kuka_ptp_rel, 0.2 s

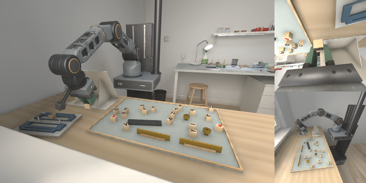R joints 0 61 57 -2 92 -4, 571 -5 94, -50 -4 -86, 8 -100 0, 23. Torso joints 458. Base. Camera 996 362 312, -89 -31 -33, -32 95 -1

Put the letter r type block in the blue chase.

PTP_REL {A1 0.52, A2 -0.19, A3 0.31, A4 -9.66, A5 -3.01, A6 -17.54}
GRIP(0.0)
